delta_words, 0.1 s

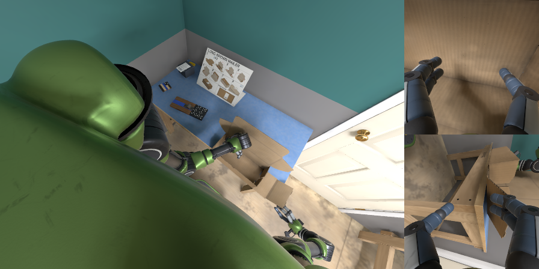R 466 943 -42, -53 27 80, -15 -96 22, 64, tips 0 -41 141, 12 40 142, -12 40 142. L 207 898 308, 17 98 -10, -73 20 66, 105, tips 0 61 146, 12 -61 146, -12 -60 147. Base. Camera 1779, 0 90 44, 100 0 0

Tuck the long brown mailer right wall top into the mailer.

R left 22 up 27 away 24 tipaway 7 tipleft 5t500500500i500500500m500499500 L left 1 down 11 near 1 tipnear 2 tipright 2 open 2t500502500i500500500m500500500
